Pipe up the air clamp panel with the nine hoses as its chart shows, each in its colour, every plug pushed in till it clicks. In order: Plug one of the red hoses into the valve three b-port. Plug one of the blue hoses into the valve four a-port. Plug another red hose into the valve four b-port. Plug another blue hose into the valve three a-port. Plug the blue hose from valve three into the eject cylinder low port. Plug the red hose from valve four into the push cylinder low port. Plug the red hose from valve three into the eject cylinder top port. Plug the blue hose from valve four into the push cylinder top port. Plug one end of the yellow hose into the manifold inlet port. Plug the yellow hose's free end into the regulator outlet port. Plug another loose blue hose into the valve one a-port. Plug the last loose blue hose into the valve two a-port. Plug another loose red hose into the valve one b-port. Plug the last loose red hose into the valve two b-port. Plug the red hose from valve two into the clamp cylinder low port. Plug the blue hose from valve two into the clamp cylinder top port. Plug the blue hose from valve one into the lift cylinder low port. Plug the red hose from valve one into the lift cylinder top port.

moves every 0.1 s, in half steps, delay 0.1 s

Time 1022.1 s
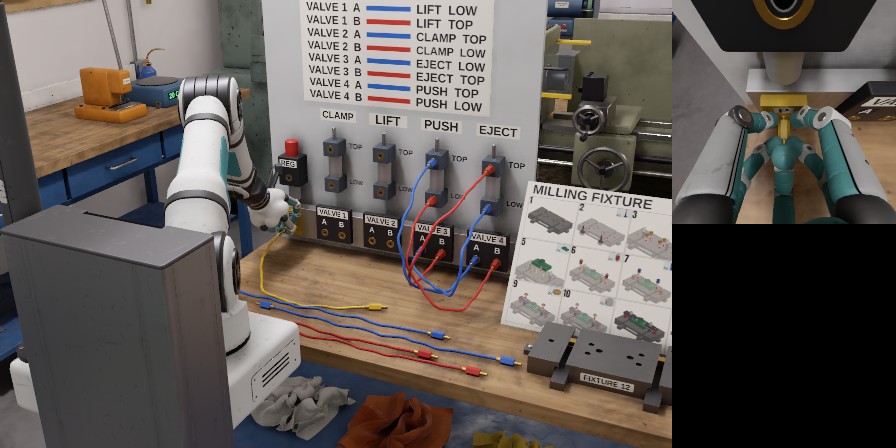C522 R462681699533570563526558423024t500476647i524492647m502514645r512483593l486503645e445575578

R509492509
R506492509
R505494511t500500499i500499501
R503496510
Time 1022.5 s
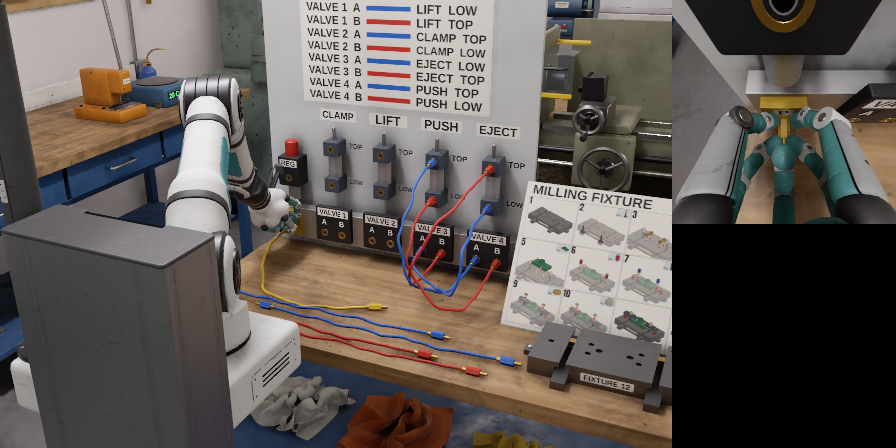C522 R463681699533570563526558423023t500477646i523493646m502514645r512483593l486503645e445576578

R506498509i501498502
R507500508t500499501i502497502m495488493
R510498507
hold
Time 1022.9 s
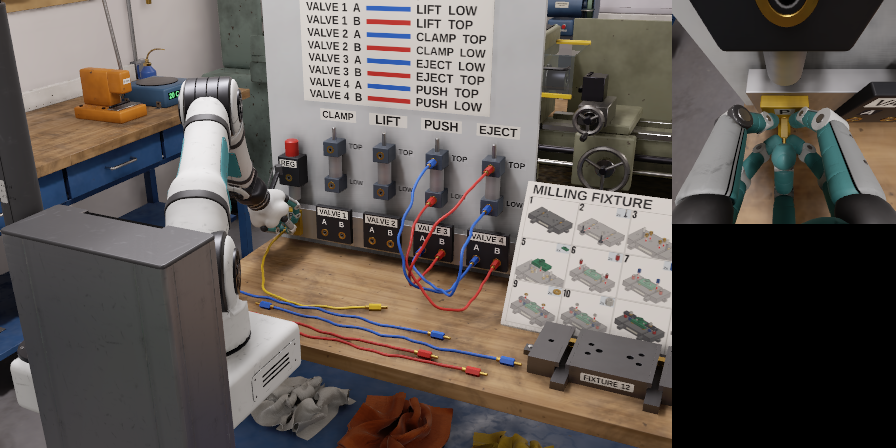C522 R462681699533570563526558423023t500476646i522493647m503513645r512483593l487502645e445576578

R510496507i502500499
R510494507i503500498
Rt500501500i504500498
Ri502500500
Rt500501499i500500501
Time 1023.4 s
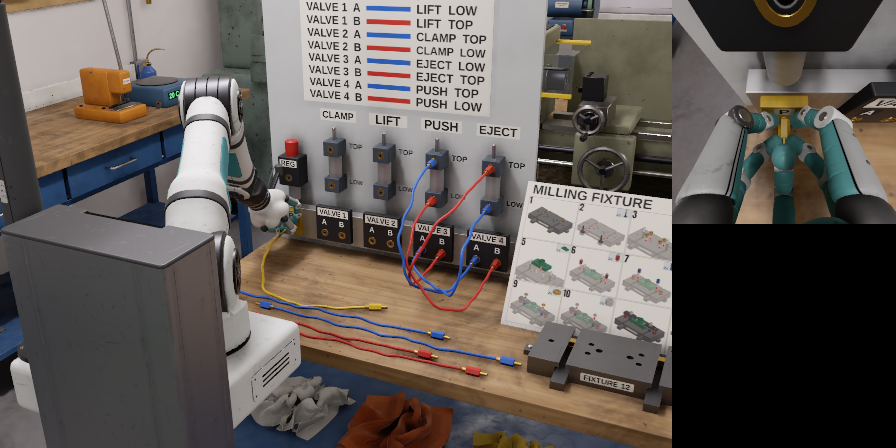C522 R462681699533570563526558423023t500476646i524493645m502514645r512483593l486502645e445576578

Rt500499500i498499502
hold
R511496508
R514496508
R514494508
R514490508
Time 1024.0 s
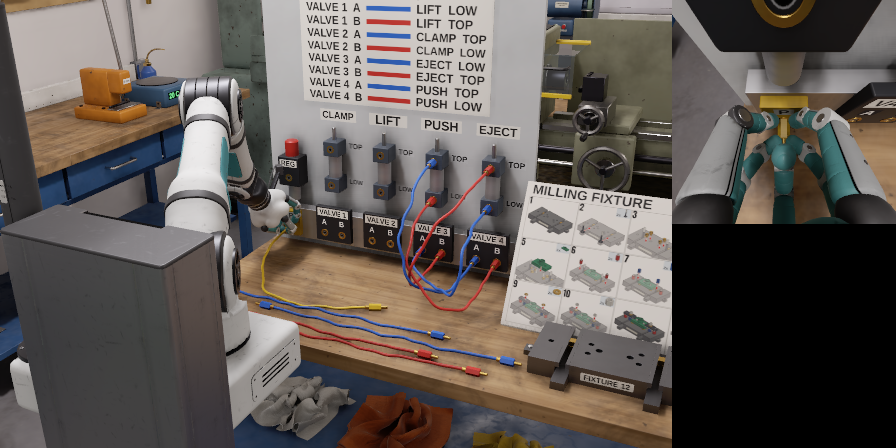C522 R463681699533570563526558423023t500476646i522493647m502514645r512483593l486503645e445576578

R510490510i502499500
R507490510i504498501
R505494511i506497501
R505496511t500498501i507497501
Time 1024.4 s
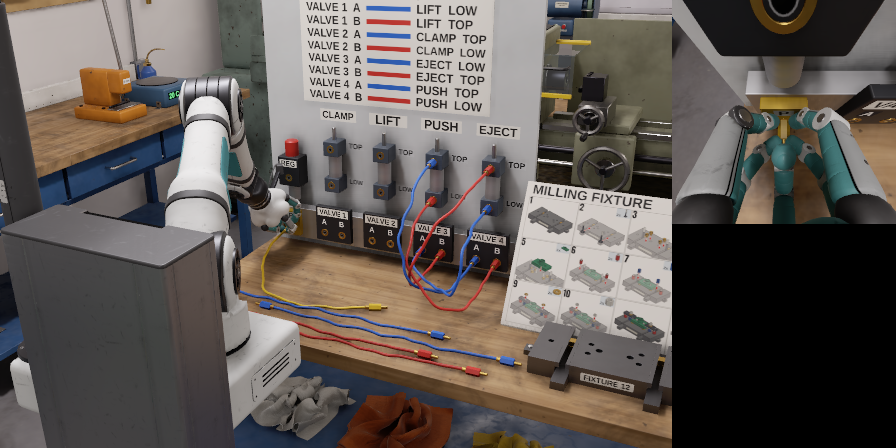C522 R463681699533570563526558423022t500477646i522493646m502514645r512483593l485503646e445576578

R505498511i508496502
R507500510i508495503
R510500510
R513500509i499500502
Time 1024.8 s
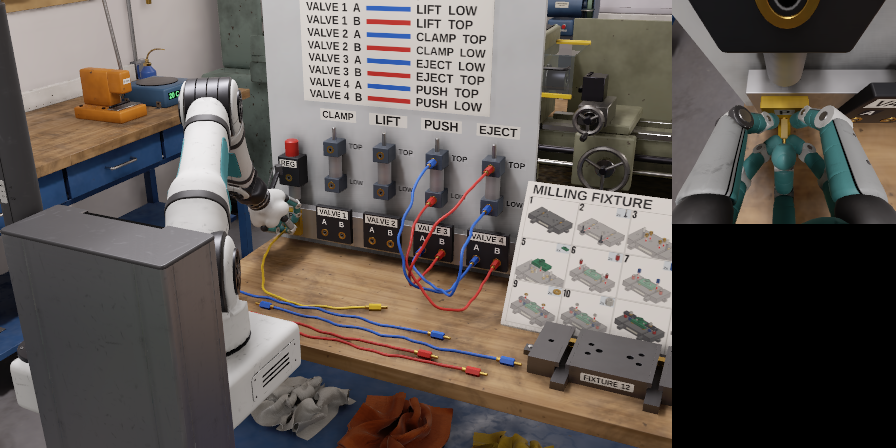C522 R462681699533570563526558423023t500477646i524493645m503513645r512483593l486503645e445576578

R513498509
R511496508i497500502
R511494508t500499500i499499502
Rt500501500i501498502
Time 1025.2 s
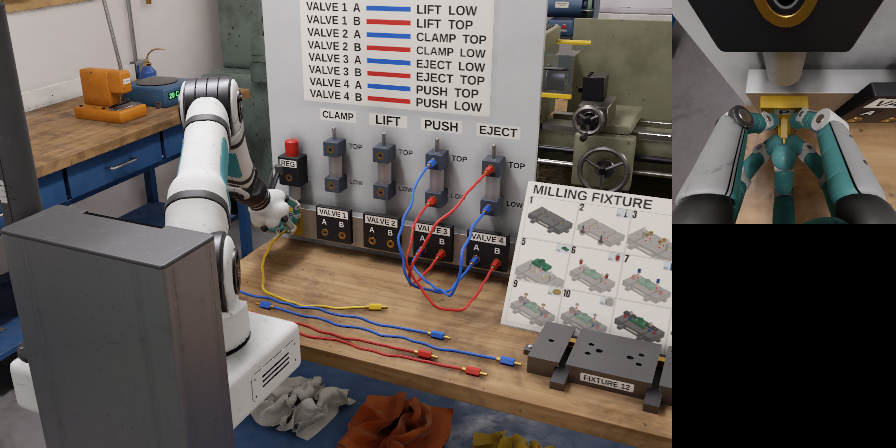C522 R462681699533570563526558423022t500476646i521493647m503513645r512483593l486503645e445576578

Ri503497501
hold
R510496507t500498501i506498499
R504496501i507497499
R500498493i507497499
R498502489i507497500
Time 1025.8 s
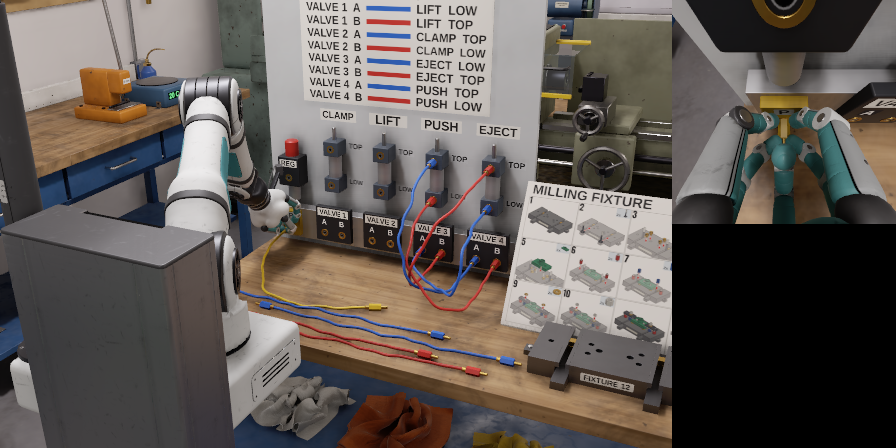C522 R462681699533570563526558423022t500476647i523492646m503513645r512483593l486502645e445576578

R497502488i502499501m493492494l512503494
Ri497501501l510505494
hold
hold
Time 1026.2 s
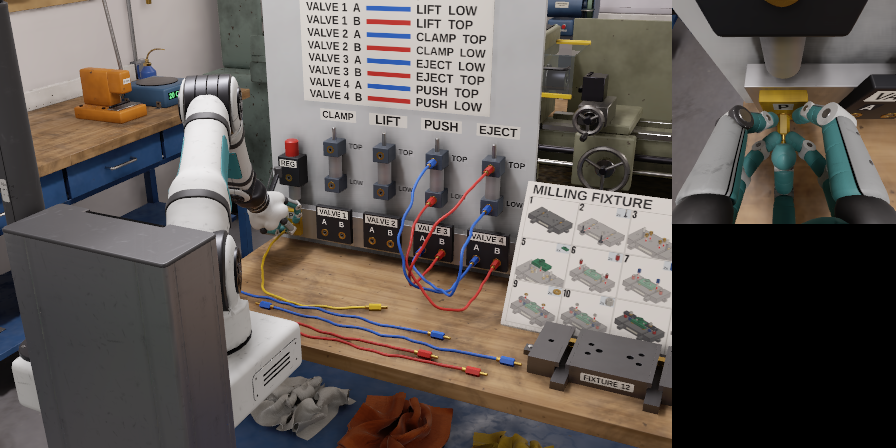C522 R462682698533569564526558423021t500475647i528490647m505509644r512483593l489498646e444575577

hold
Ri498501500m505507500l496499500
Rl495498500
Rl493498500
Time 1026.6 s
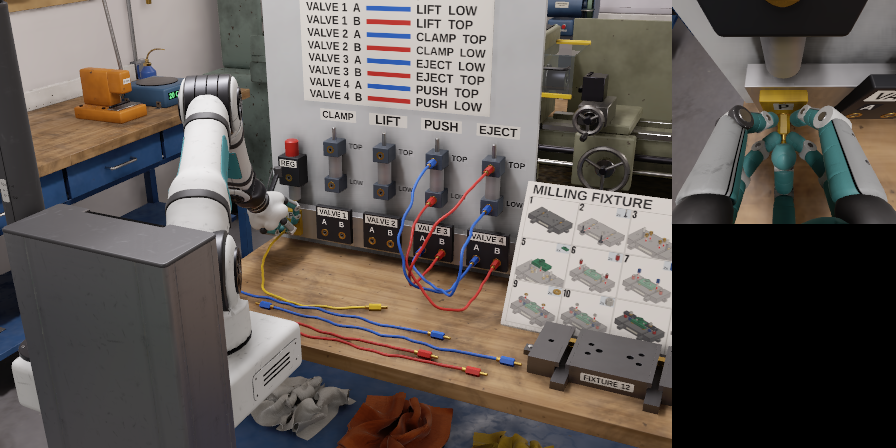C522 R462682698533569564526558423023t500475647i524492647m506511644r512483593l488498645e444575577

Rl497499501
Rm500499502l501499501
Rm499497502
Rm498496501l503500500
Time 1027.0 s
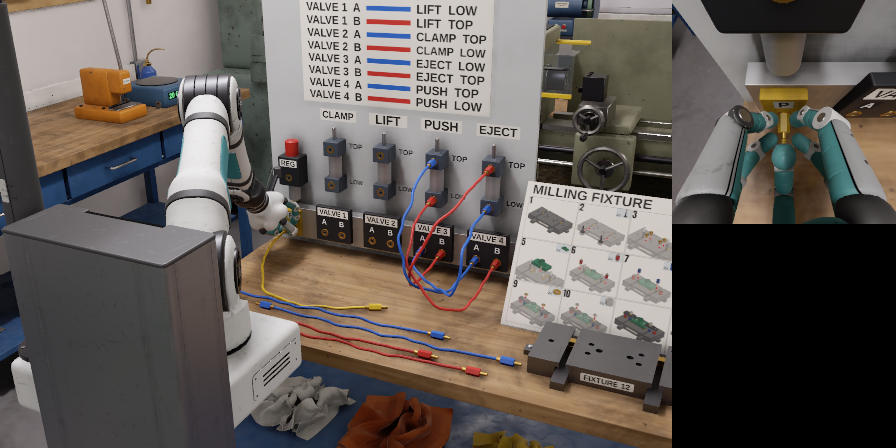C522 R462682697533569564526558423026t500475647i523492647m510515645r512483593l484496646e444575577

Rm499497501l502500500
hold
hold
R499490492
R495480486
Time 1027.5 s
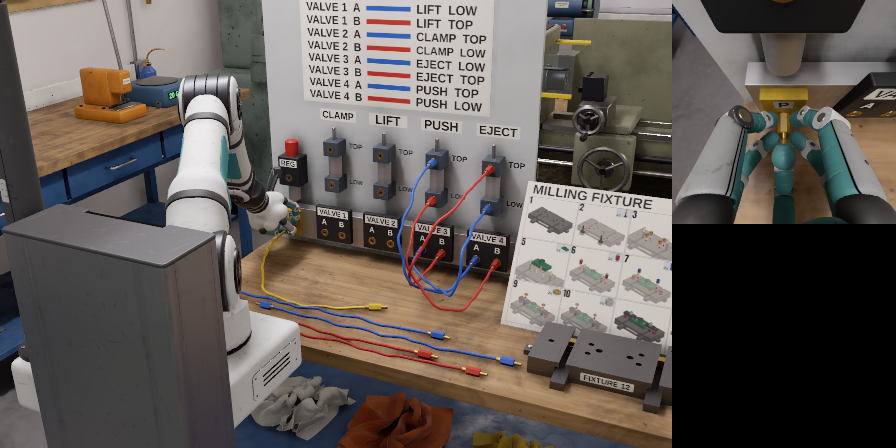C522 R462682697533569564526558423024t500475647i523492647m509512647r512483593l486496647e444575577

R491466479
R489456467500502500500
R499450444499512504500
R512454422500524507500
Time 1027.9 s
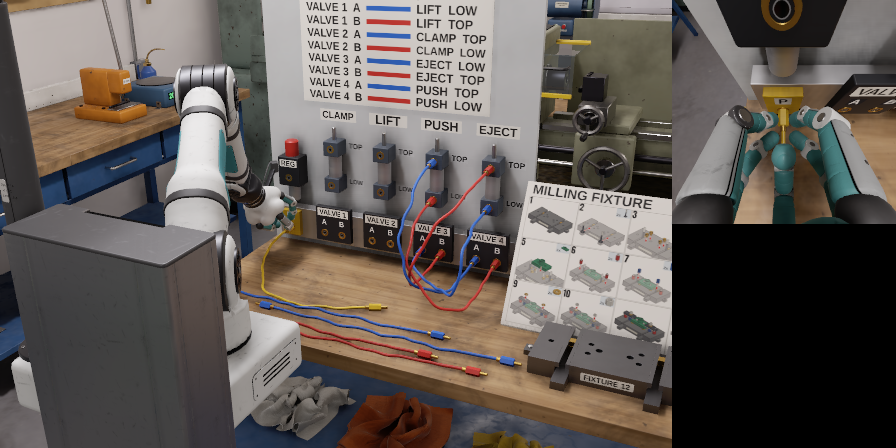C522 R460676693534569564526558423024t500475647i523492647m509512647r512483593l486496646e443569573

R530466405499534509500
R542482395497542510500
R552494392496546509500
R555502391497548508500
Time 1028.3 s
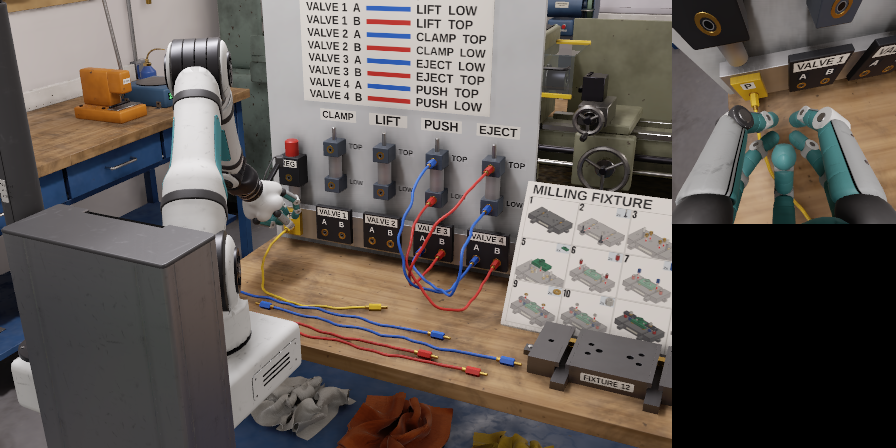C522 R465669675542572555504559419024t500475647i523492647m509512647r512483593l486496646e443556564

R556508393496548505500
R556512393496548505500
R556516393496550502500
R557520395494550501500
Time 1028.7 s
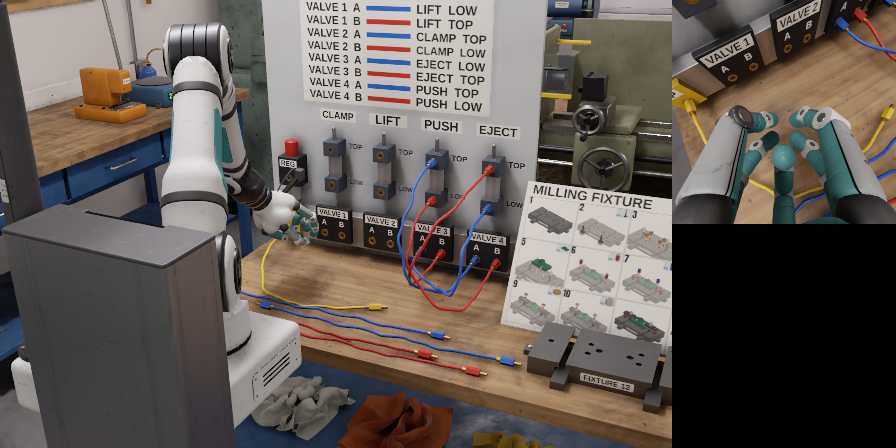C522 R477671652554575537474557422024t500475647i523492647m509512647r512483593l486496646e445550557

R557528398496552499500
R556534403497552498500
R551542413495548496500
R542546426494542495500
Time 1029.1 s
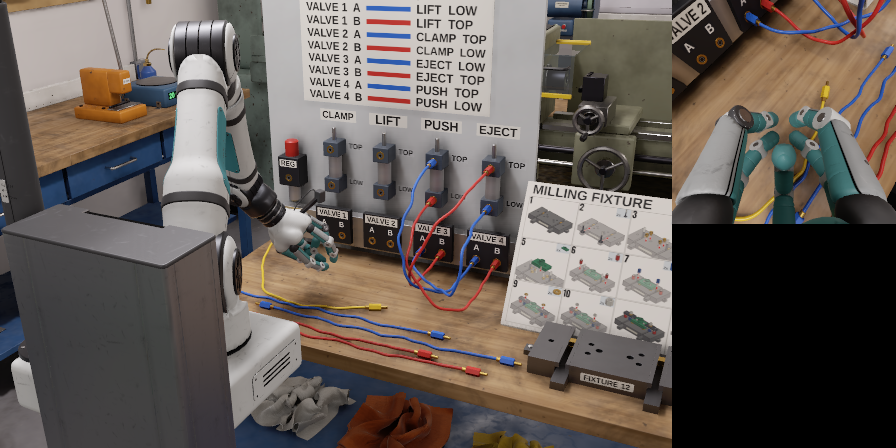C522 R489676630564576514448556435024t500475647i523492647m509512647r512483593l486496646e448550557

R528542451494530495500
R516536472494518498500
R507522488
hold
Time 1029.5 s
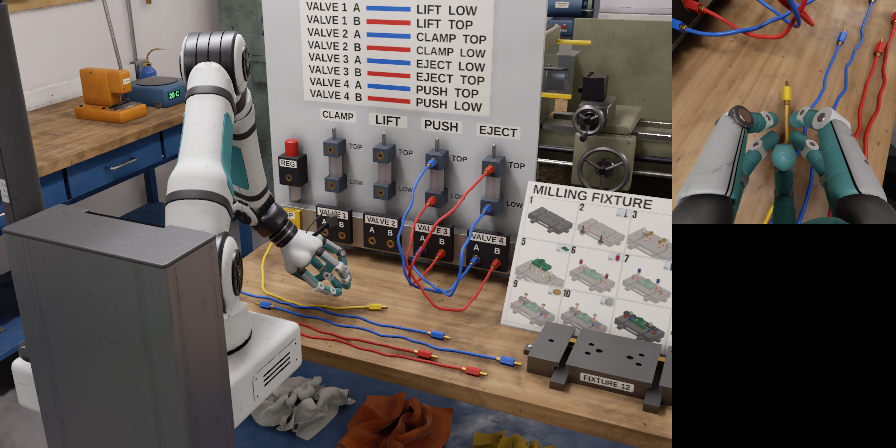C522 R495685619567574496436554446024t500475647i523492647m509512647r512483593l486496646e451555563

hold
hold
R524506495499500492500
R546516491499502484500
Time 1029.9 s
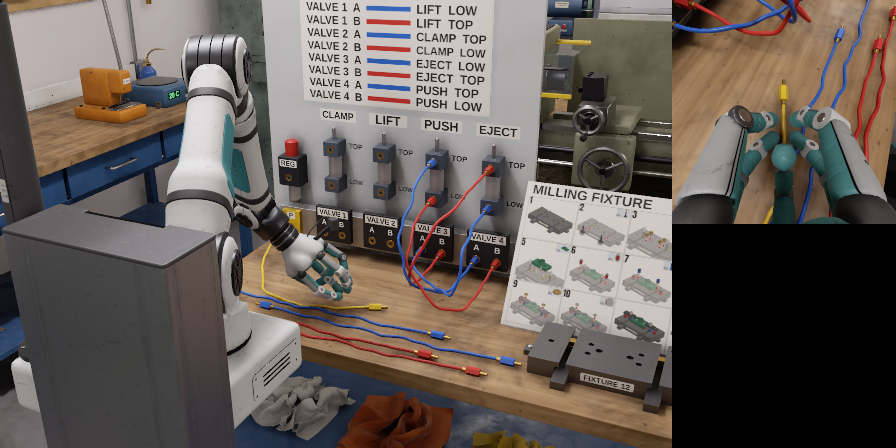C522 R496687619567574495436554446024t500475647i523492647m509512647r512483593l486496646e451556564

R555524489499504482500
R553522489499502482500
R539522491
R524520495501500496500
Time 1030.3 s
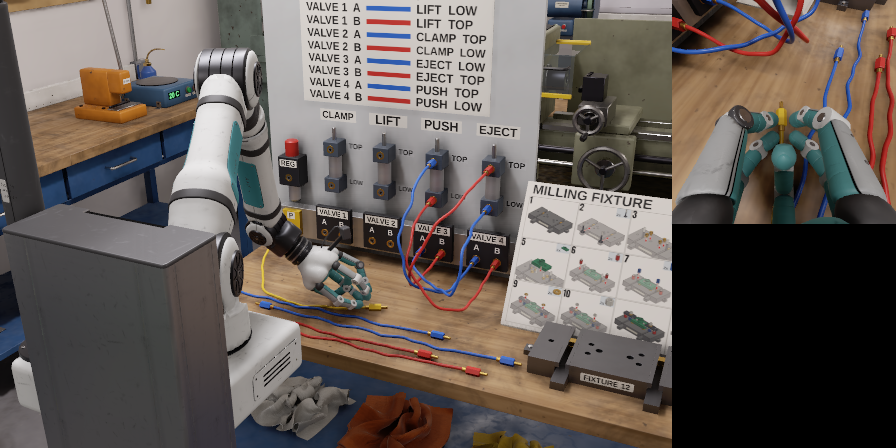C522 R507691617576565492442561446024t500475647i523492647m509512647r512483593l486496646e454562569

R510518497
R504512498
hold
hold
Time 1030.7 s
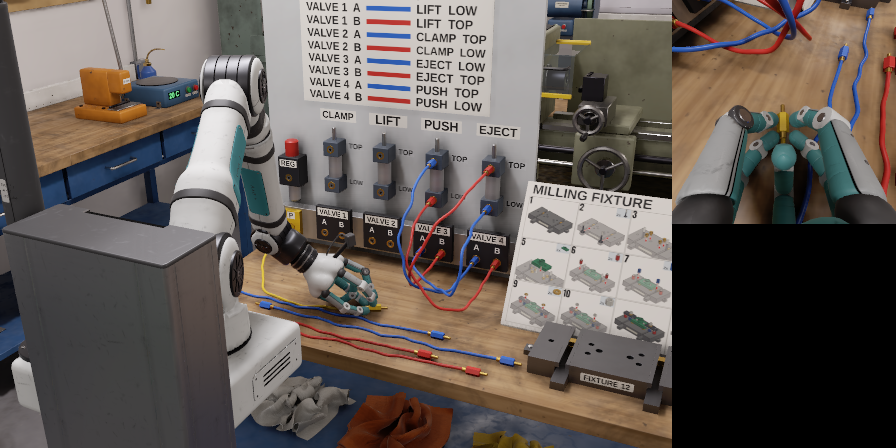C522 R509695617576564493443562447024t500475647i523492647m509511647r512483593l487496646e456566571

Rm499501500
R500500497l499500501
Rm498502500
R502494497l498500502
R504490498m498503500l498501502
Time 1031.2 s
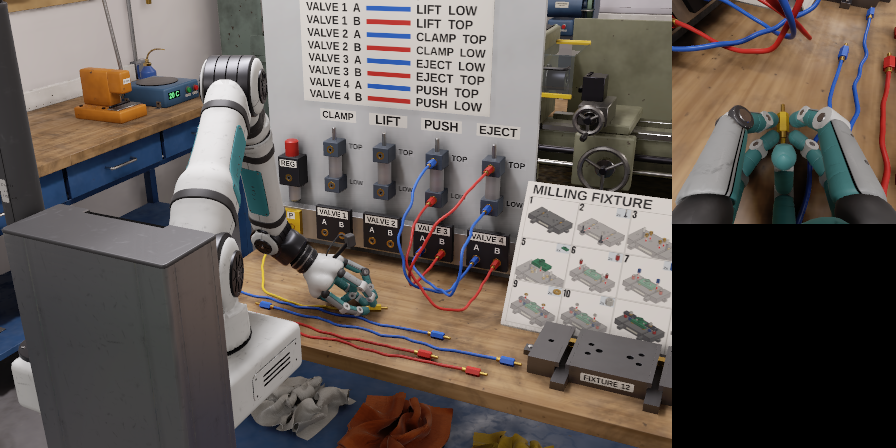C522 R509695617576564493443562447024t500475647i523492647m509511646r512483593l487495647e456566571

R504492498l499501501
R504498498m501499500l501500499
R504502498
R501506498
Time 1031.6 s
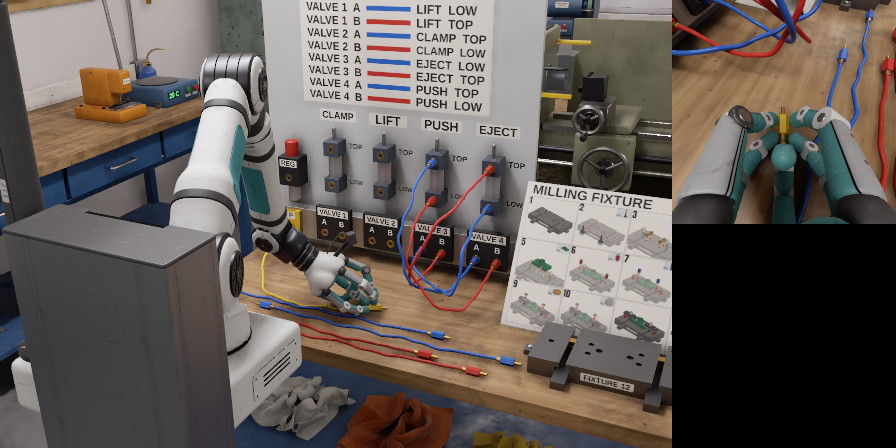C522 R510694617576564493443562446024t500475647i523492647m507513646r512483593l485496648e456565571

Rm501499500
R500502497
Rl499502500
Rm500501501l499503499
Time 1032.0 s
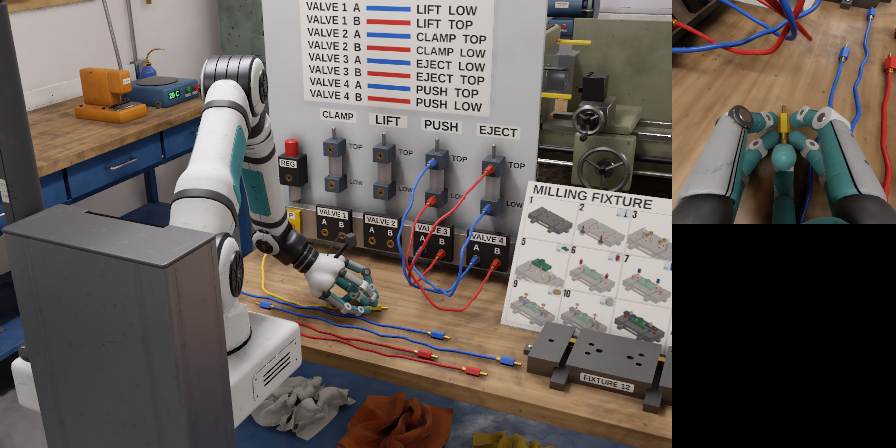C522 R510695617576564493443562447024t500475647i523492647m509511646r512483593l487494647e456566571

Rm493493497l510506496
Rm489488490l515507490
Rl515507490
Rl515507490
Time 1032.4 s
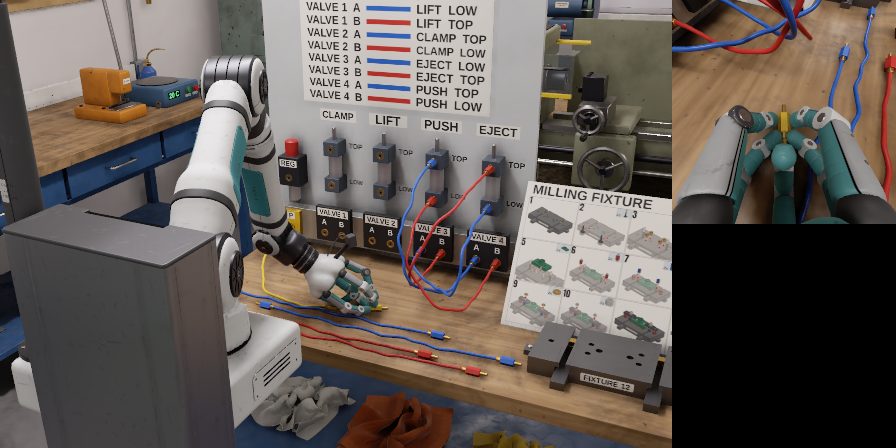C522 R510695617576564493443562446022t500475647i523492647m507508645r512483593l491496645e456566571

Rl513508491
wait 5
R501496498
hold
R501496498
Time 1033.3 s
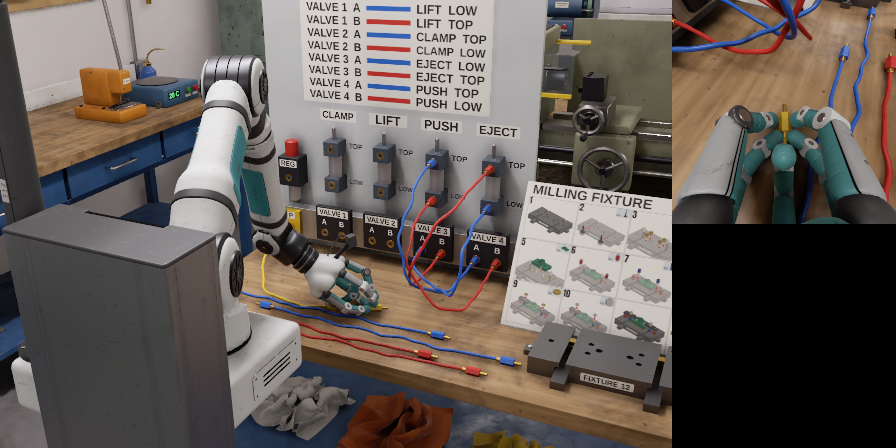C522 R510695617576564493443562446022t500475647i523492647m508508645r512483593l492497645e456566571

R502496497
R502494497
R500492497
R500486497
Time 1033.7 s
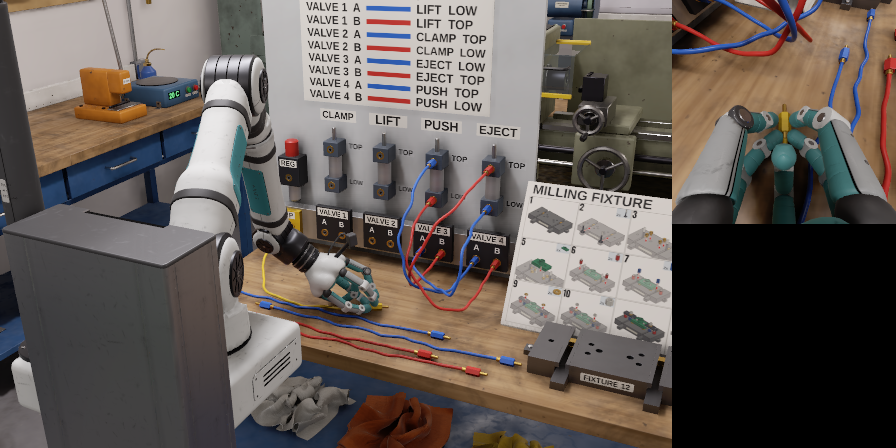C522 R510694617576564493443562446022t500475647i523492647m508508645r512483593l492497645e456566571

R500478497
R501472498
R501470498
R501480498
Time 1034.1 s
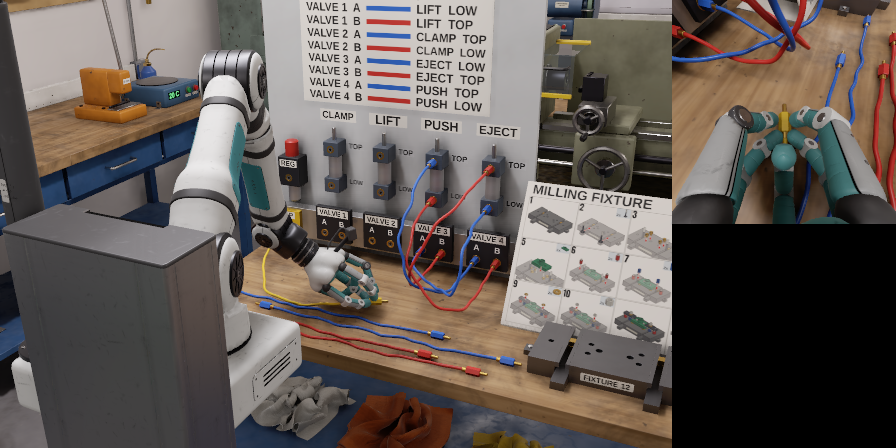C522 R510690617576564493443562447022t500475647i523492647m508508645r512483593l492497645e456563569

R501490498
hold
hold
R497478498503500500500
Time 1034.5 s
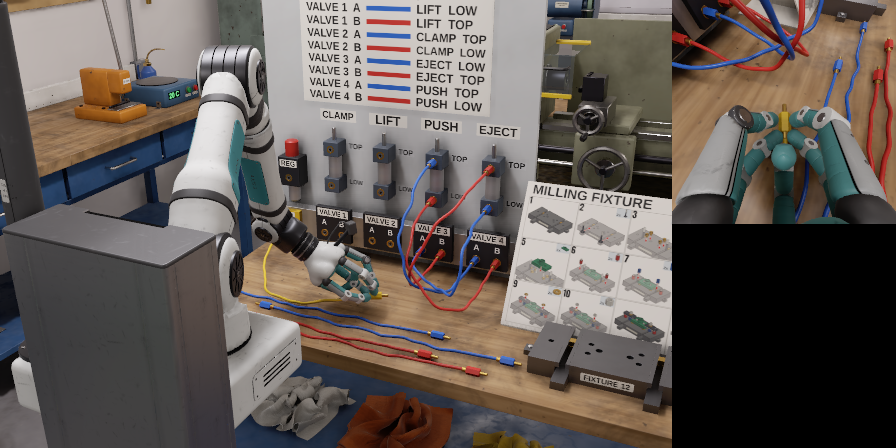C522 R510688617576564493443562446022t500475647i523492647m508508645r512483593l492497645e456561568

R492454497506498499500
R486426499510496500500
R480408503512492501500
R473402510510490503500
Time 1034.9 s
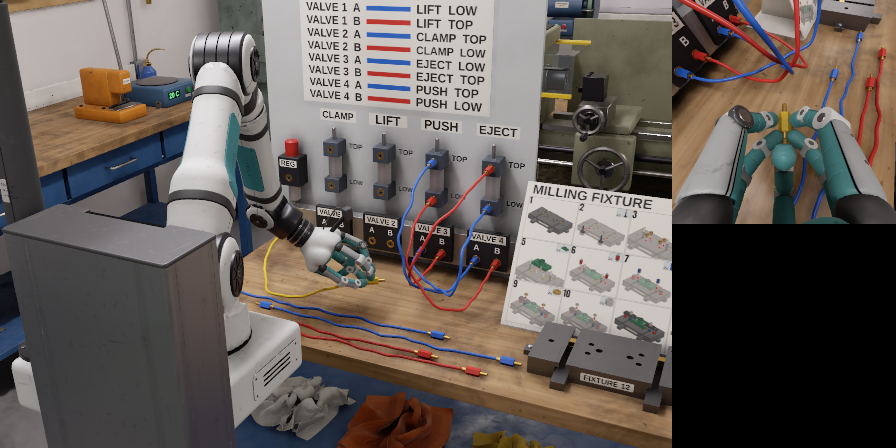C522 R508677618576564498444565449022t500475647i523492647m508508645r512483593l492497645e454555562

R469404515508488506500
R466408522508484506500
R462410529508480506500
R458416534506478505500
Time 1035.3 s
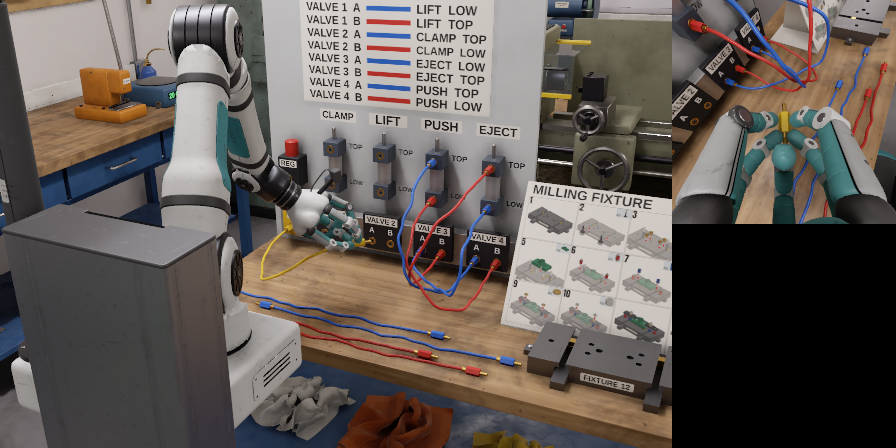C522 R501657622574567510447566447022t500475647i523492647m508508645r512483593l492497644e451543547

R456420537505478506500
R451426543504476508500
R447430548504472505500
R447436553502470504500
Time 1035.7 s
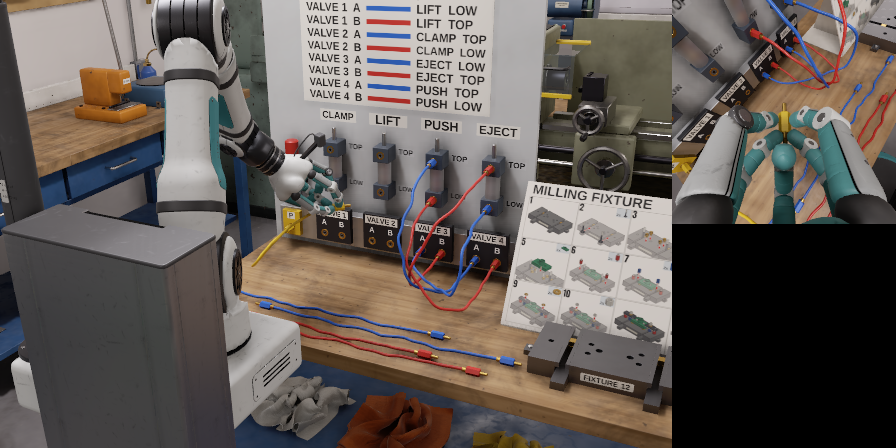C522 R490641632567569525454566441022t500475647i523492647m508508645r512483593l492497644e448537535

R444442556501470506500
R444448560499468504500
R443454565500466503500
R440462568499466502500
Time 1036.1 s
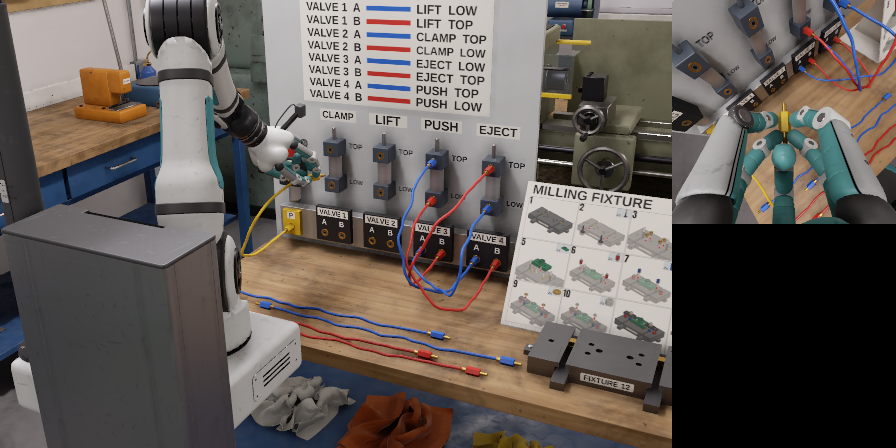C522 R478629645558571539467565431022t500475647i523492647m508508645r512483593l492497644e446535531

R441470571497464500500
R444478573497464500500
R446484574496464499500
R447496575495464496500
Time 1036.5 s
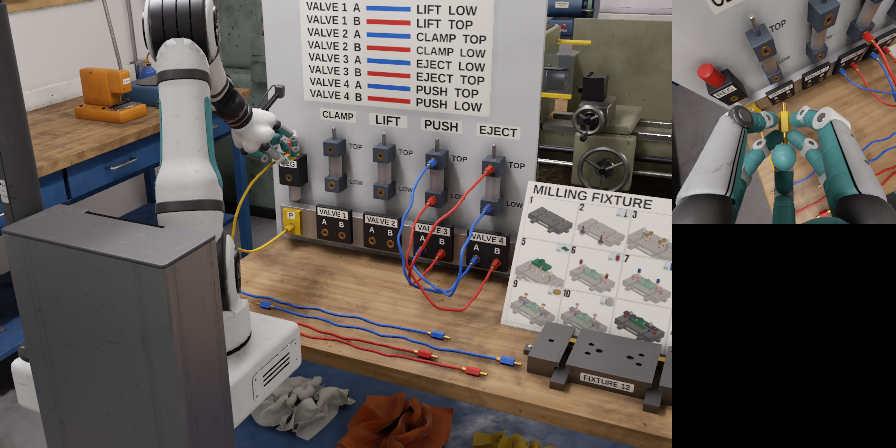C522 R465624661546572551486563423022t500475647i523492647m508508645r512483593l492497644e444537535

R453508577495462496500
R461524578495464496500
R471538578494466495500
R486558569492470494500
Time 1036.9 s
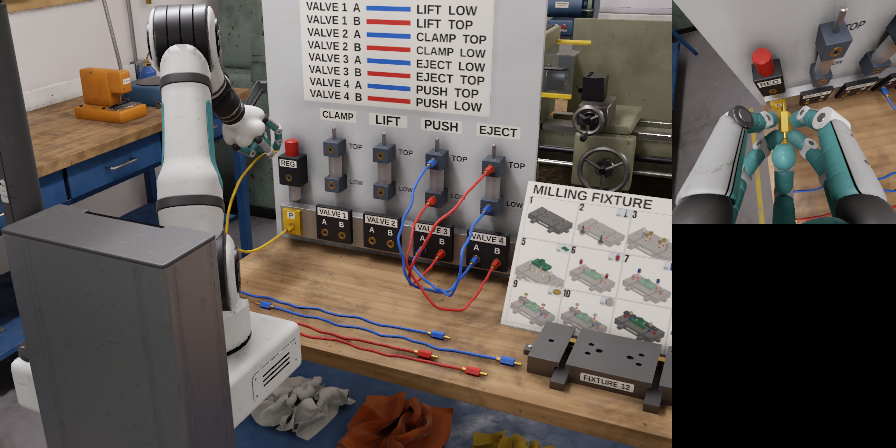C522 R454627679534574558509559420022t500475647i523492647m508508645r512483593l492497644e443542546

R504570560492476494500
R520574540494486495500
R528570523494494498500
R526554509496498499500
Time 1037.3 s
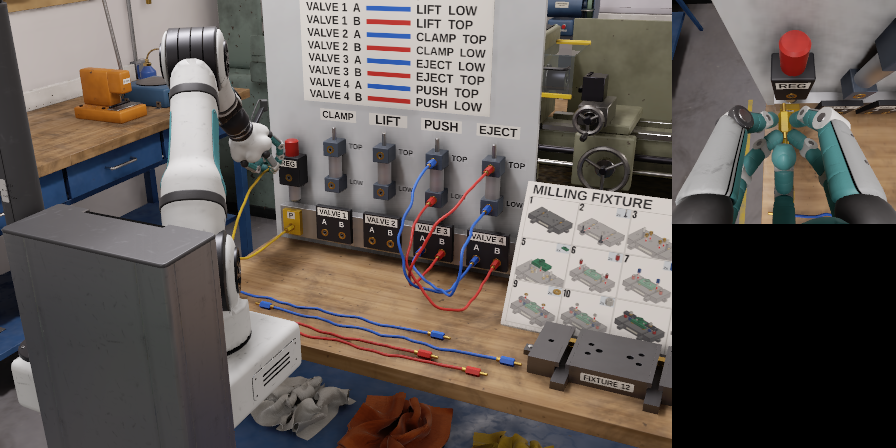C522 R455642691529576558523553418022t500475647i523492647m508508645r512483593l492497644e443552559

R520536503496500499500
R513516499
R507502500
hold
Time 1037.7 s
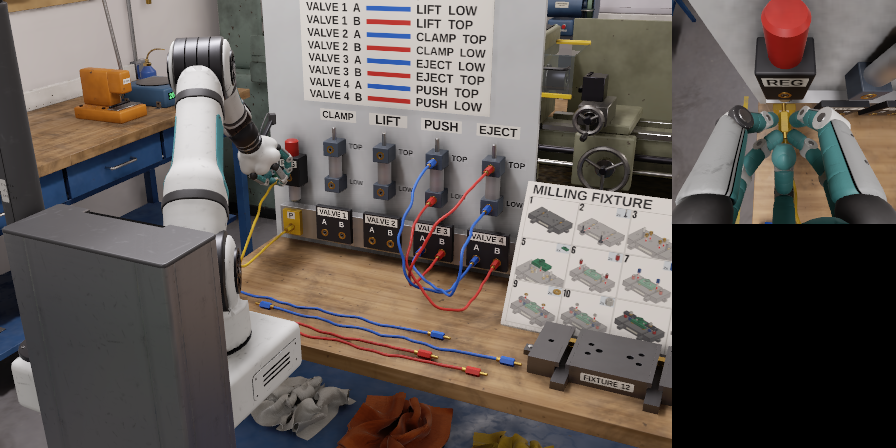C522 R459649692529578556524550417022t500475647i523492647m508508645r512483593l492497644e444557564

hold
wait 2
R505496504
R509494509
R509496509
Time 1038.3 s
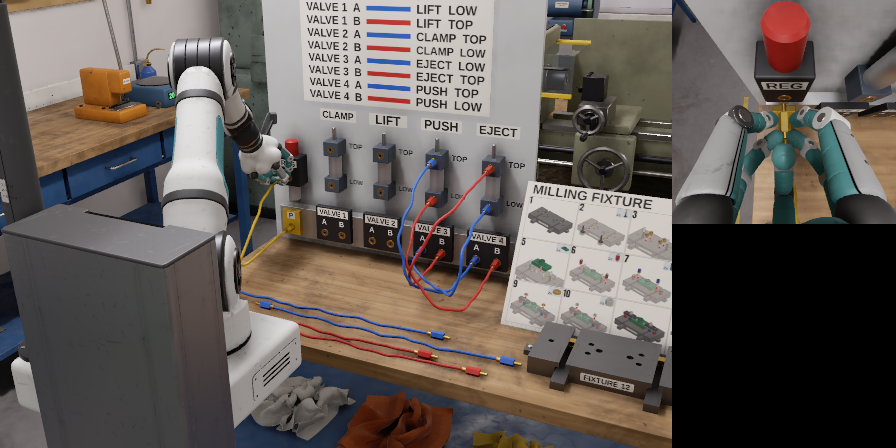C522 R459649693529578556524550417022t500475647i523492647m508508645r512483593l492497644e445558565

R505498504502502501500
R503502500
R503502500
R503500500
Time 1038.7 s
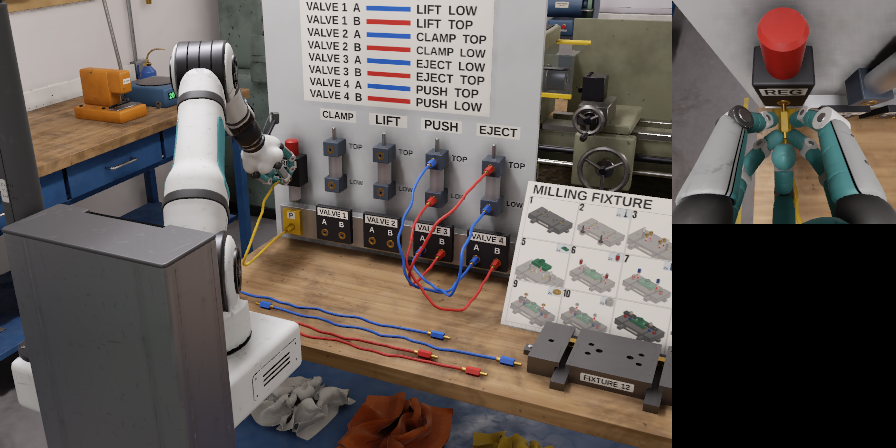C522 R460649694529578556523551417022t500475647i523492647m508508645r512483593l492497644e445559566

R503498502
R503498502
R503498502
R502496501
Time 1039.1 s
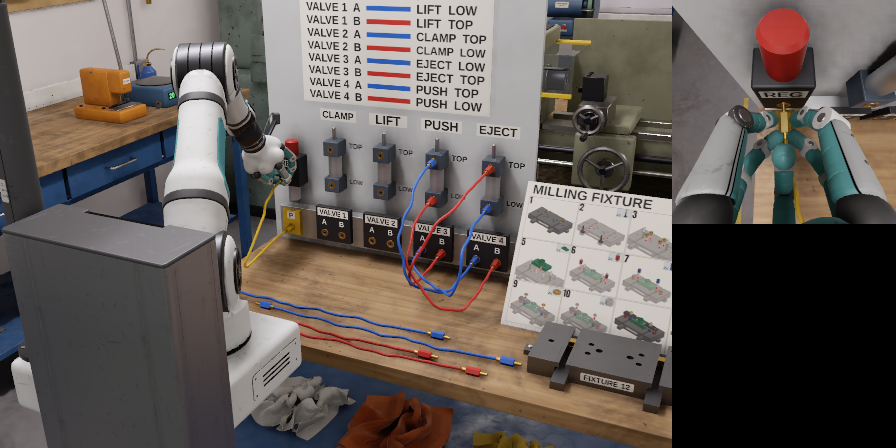C522 R461650695529578556522551417022t500475647i523492647m508508645r512483593l492497644e445560567

hold
hold
hold
hold
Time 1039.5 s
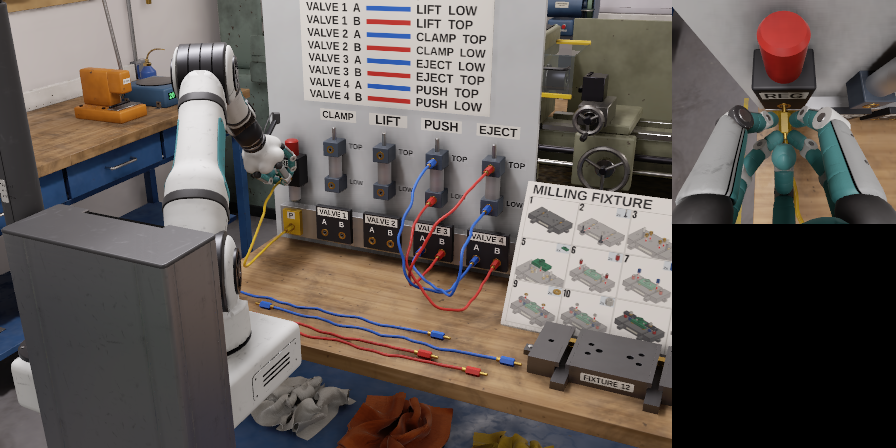C522 R461649696529578556522551417022t500475647i523492647m508508645r512483593l492498644e445560567

hold
R504498505
R506496512
R509494514
